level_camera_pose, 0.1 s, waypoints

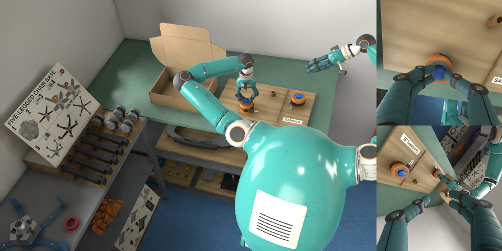R 396 1138 1294, -78 61 17, -60 -64 -48, 36, tips 0 -27 146, 12 26 146, -12 26 147. L 119 1340 1352, 0 100 0, 98 0 -21, 17, tips 0 18 145, 12 -16 146, -12 -16 146. Base. Camera 1431, -9 74 67, 99 12 0
R599784573422561517440436452036t500500500i500500500m500500500 L530835588500600500598500479017t500500500i500500500m500500500 B500500500

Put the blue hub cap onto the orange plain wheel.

R599784573422561517440436452037 L530835588501600500598499479002t500489496i500510496m500510496
